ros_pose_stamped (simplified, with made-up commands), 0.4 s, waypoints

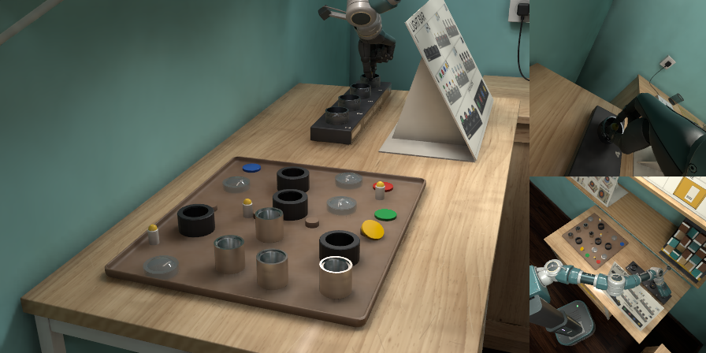R -283 -759 70, -9 -3 -100, -98 -16 9, 3, tips 15 34 123, 15 60 126, 6 45 62, -10 43 56, -22 41 51. Base. Camera 1167 64 494, -71 -58 -39, -62 78 -3
pose: {position: {x: -0.2834, y: -0.7590, z: 0.0696}, orientation: {x: 0.761, y: -0.647, z: -0.022, w: 0.041}}
gripper: {position: 0.0034}
thumb: {thumb_x: 0.0152, thumb_y: 0.0341, thumb_z: 0.1233}
index: {index_x: 0.0155, index_y: 0.0597, index_z: 0.1260}
middle: {middle_x: 0.0065, middle_y: 0.0452, middle_z: 0.0623}
ring: {ring_x: -0.0098, ring_y: 0.0430, ring_z: 0.0557}
little: {little_x: -0.0218, little_y: 0.0414, little_z: 0.0506}
base: {forward: 0.0000, left: 0.0000, turn_left: 0.000}

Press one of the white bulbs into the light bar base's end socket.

pose: {position: {x: -0.2830, y: -0.7582, z: 0.0654}, orientation: {x: 0.761, y: -0.647, z: -0.021, w: 0.040}}
gripper: {position: 0.0098}
thumb: {thumb_x: 0.0153, thumb_y: 0.0281, thumb_z: 0.1234}
index: {index_x: 0.0150, index_y: 0.0655, index_z: 0.1250}
middle: {middle_x: 0.0064, middle_y: 0.0447, middle_z: 0.0643}
ring: {ring_x: -0.0099, ring_y: 0.0426, ring_z: 0.0576}
little: {little_x: -0.0215, little_y: 0.0419, little_z: 0.0510}
base: {forward: 0.0001, left: -0.0001, turn_left: 0.000}
